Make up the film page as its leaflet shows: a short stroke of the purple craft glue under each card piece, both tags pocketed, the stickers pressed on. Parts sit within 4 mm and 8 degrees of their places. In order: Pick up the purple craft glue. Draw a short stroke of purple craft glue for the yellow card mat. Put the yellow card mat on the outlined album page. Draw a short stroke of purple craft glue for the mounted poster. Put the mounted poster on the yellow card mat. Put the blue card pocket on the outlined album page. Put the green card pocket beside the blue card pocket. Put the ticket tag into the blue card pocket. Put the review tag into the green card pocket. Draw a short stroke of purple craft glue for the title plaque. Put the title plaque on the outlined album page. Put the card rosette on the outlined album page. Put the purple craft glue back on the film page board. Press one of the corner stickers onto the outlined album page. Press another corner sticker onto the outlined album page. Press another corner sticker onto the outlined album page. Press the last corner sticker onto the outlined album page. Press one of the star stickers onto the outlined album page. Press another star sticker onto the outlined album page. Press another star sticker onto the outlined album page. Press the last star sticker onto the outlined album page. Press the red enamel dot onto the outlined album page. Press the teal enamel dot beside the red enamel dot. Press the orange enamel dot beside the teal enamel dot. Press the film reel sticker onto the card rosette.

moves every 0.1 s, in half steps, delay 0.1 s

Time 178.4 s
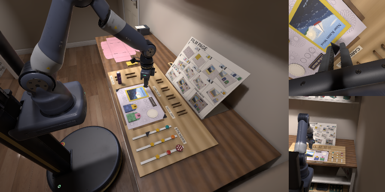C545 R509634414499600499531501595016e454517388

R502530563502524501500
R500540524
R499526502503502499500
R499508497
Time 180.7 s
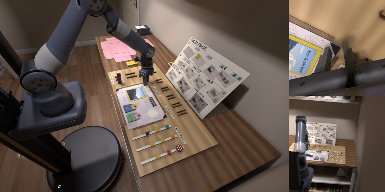C545 R510644422499600500541500591029e458524395

R497498496
R497496496
R498480495500502500500
R500456491500504500500
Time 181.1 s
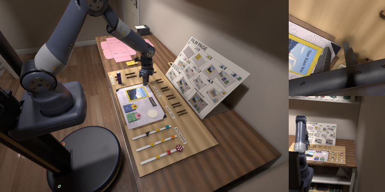C545 R509643422499600500542500591029e458523394

R500448462500518500500
R501462419500540500500
R503480384500554500500
R503490371500562500500
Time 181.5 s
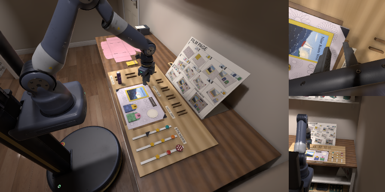C545 R510635406499600500564500577029e454516384

R502494368500564500500
R502494368500566500500
R501496370498564499500
R502496368498564499500
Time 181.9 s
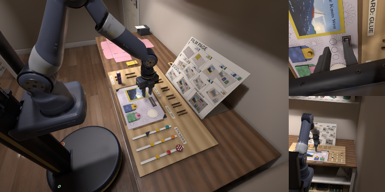C545 R510634378500600501592500538029e454513370

R502496368499564502500
R504496369499564502500
R504496369498564499500
R505496372498562499500
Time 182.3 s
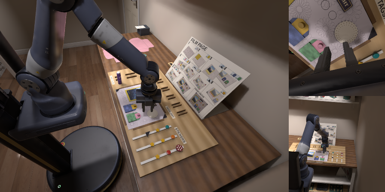C545 R511633346499600501599501484029e454512356

R502496386498554499500
R502498415497542501500
R500498447497526501500
R501500478498510499500
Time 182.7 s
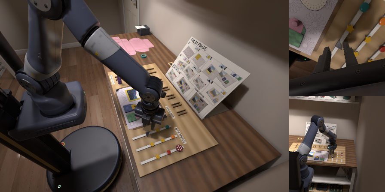C545 R511633330499600501591501459029e454514347

hold
hold
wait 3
R499498502
hold
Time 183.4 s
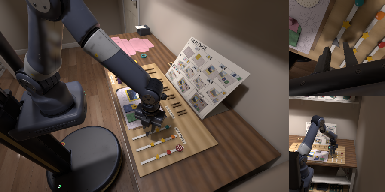C545 R511633330499600500591500458029e454514347

hold
hold
R494516499
R490532498
R490538498
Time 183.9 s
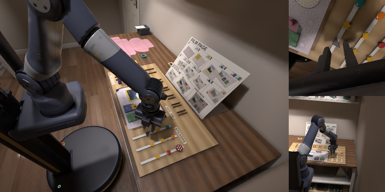C545 R510636330499600500591501458029e456515346

R494532499
R496526500
R496520500
R498510499
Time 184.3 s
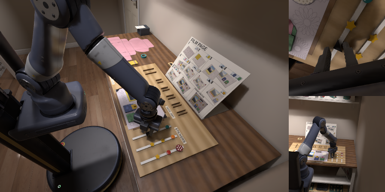C545 R509642330499600500591501458029e458518345

hold
hold
hold
R500498500500500500483
hold
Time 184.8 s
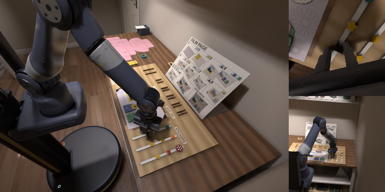C545 R509643330499600500591500458029e459518345

hold
hold
hold
R497500501
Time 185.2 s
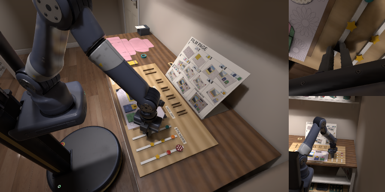C545 R509643330500600500591500458016e459518345

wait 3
R497476501500498500500
R495454502500490500500
R482452505500464500500
R468464512502436501500
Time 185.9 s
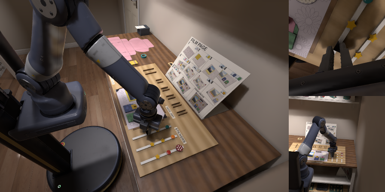C545 R508637330500600500593500465016e454514346

R462478515502422501500
R460492514500418500500
R461498513500418500500
R461500513500418500500
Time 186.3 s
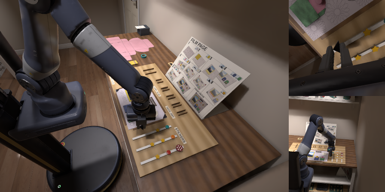C545 R500633333500600500598500522016e448509348

R460500514500416500500
R460502514500418500500
R460508514500420500500
R464518512500424500500
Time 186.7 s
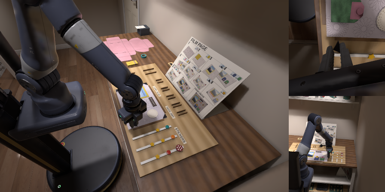C545 R491634337500600501561500579016e444507350

R479530508500452500500
R492538503500482500500
R497526501
hold
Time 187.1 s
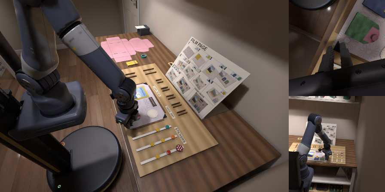C545 R488641338499600501542500591016e448509349

hold
R500508500
R500518500
R500518500
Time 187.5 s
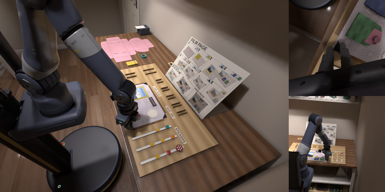C545 R488642338500600501542500591016e449510349

R500512500
R498506499
hold
hold
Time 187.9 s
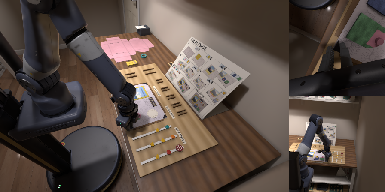C545 R488644338500600501542500591016e450511348

R498504499500498500513
hold
hold
hold
hold
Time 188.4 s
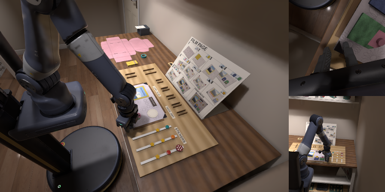C545 R488645338500600501541500591029e450511348

R500496500
R501480498500502500500
R504458497500506500500
R526450481500522500500
R563460454500552500500
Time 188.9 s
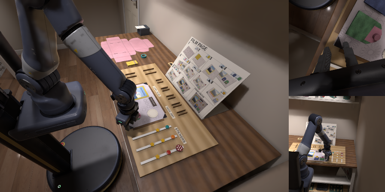C545 R490637336500600501548500588029e446508349

R590474434500572500500
R600486428499580502500
R587492437500572500500
R566494454500556500500
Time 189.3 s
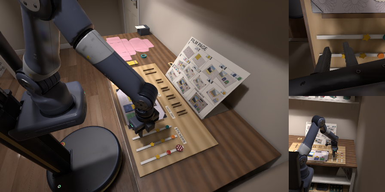C545 R510633322499600501587501549029e454515342

R540496470500536500500
R517498488
hold
hold
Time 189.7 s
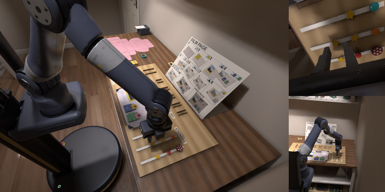C545 R516633318499600501594501535029e457518340

hold
hold
R497516496500500500503
R496532494
R496538494
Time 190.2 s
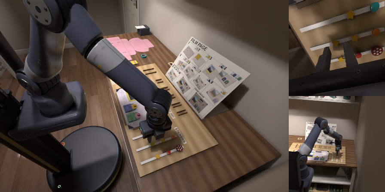C545 R515635317499600501594501535032e459520339

R496532494
R497526496
R498518499
R499510502
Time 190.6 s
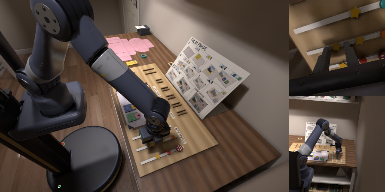C545 R515642316499600501594501535032e461523338

hold
hold
hold
R498498499498500499483
hold
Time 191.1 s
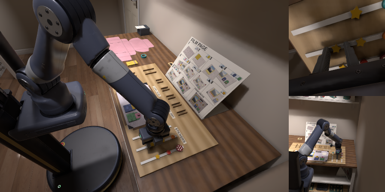C545 R515643316499600501594501535032e461523338

hold
hold
hold
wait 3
R499472502
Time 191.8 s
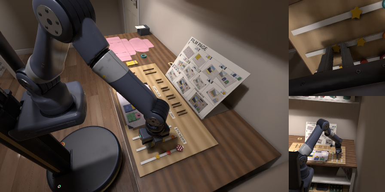C545 R515643316499600500594501535019e461523338

R493448510
R475450544
R456466579
R445482603
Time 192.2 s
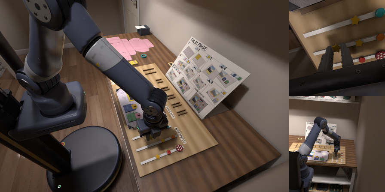C545 R510634325499600500594501535019e454515344

R441494612
R439500611
R439500611
R439500611
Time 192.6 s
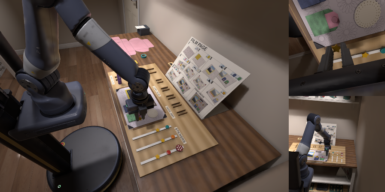C545 R498633350499600499594501535019e447507357

R439500613
R439500613
R440500613
R440500613
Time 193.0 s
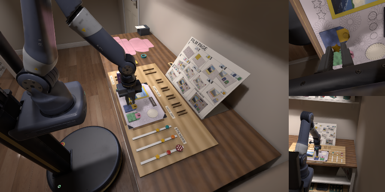C545 R485633375499600499594501535019e440504368

R442502610
R444508606
R452516593
R468530558
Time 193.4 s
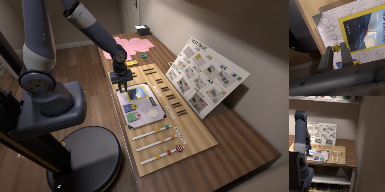C545 R474635397500600498594501535019e435503380

R488540521
R499528502
R501510498
hold
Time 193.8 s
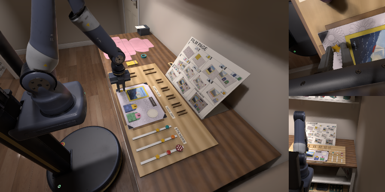C545 R472641400499600499594501535018e439506383

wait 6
R501508498
R501518498
R501518498
R500514500
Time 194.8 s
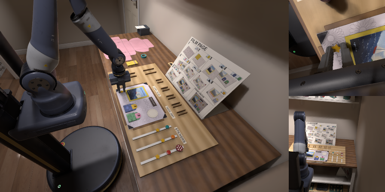C545 R472643400499600499594501535019e442508385

hold
hold
R498504499500500500510
R498504499500500500505
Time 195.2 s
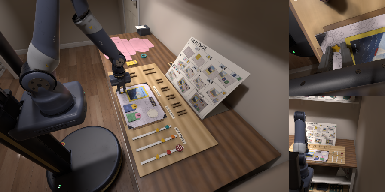C545 R472644400499600499594501535019e442508385

hold
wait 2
R501498498
R501490498
R503468495
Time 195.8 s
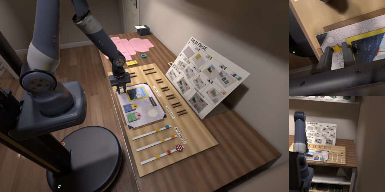C545 R472644400499600499594501535024e442508385

R508450484
R525456446
R545474408
R558486390
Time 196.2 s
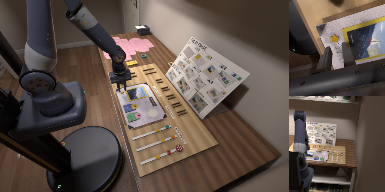C545 R476636392499600499594501535024e438504375

R560494385
R559498382
R559498384
R559498384
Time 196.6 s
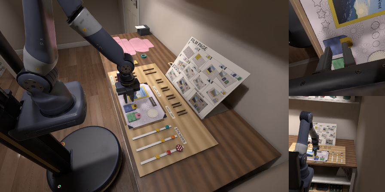C545 R489634367499600500594501535024e444506363

R562496381
R562498381
R561498383
R560498385
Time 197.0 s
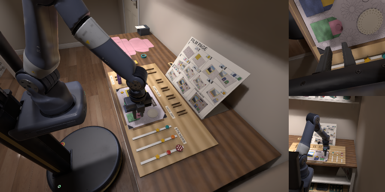C545 R502634341499600500594501535024e451511350

R560496385
R560498385500500500500
R555498391
R545498413
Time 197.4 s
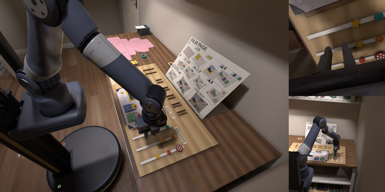C545 R515633316499600501594501535024e457519338

R532498436
R518498466
hold
hold
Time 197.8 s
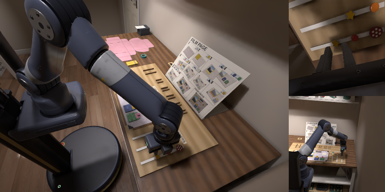C545 R521633304499600501594501535024e460523333

hold
hold
hold
R497500501
R496500503
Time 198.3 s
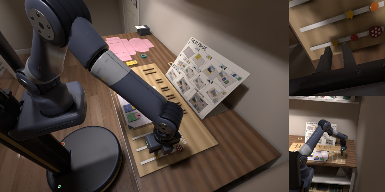C545 R521633305499600500594501535024e460523334

hold
hold
hold
R497514496500500500508
R494530493
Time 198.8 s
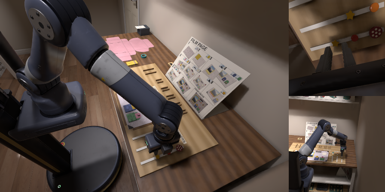C545 R520635304499600500594501535029e460524333

R494536493
R496534494
R497526496
R498520499
